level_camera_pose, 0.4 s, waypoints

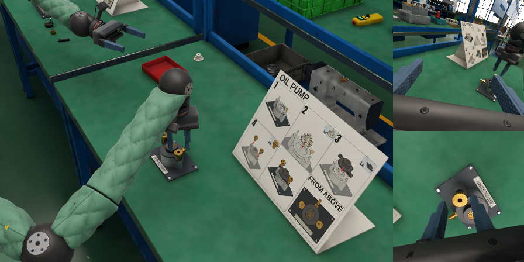R -61 867 999, 0 100 0, -99 0 -14, 36. L -226 737 1381, 87 7 -48, -48 -5 -88, 110. Camera 966, -1 63 78, 100 1 0
R485717500500600500401500486036 L444684595587507452452495412110

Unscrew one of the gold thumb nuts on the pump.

R484722500500600500401500486033
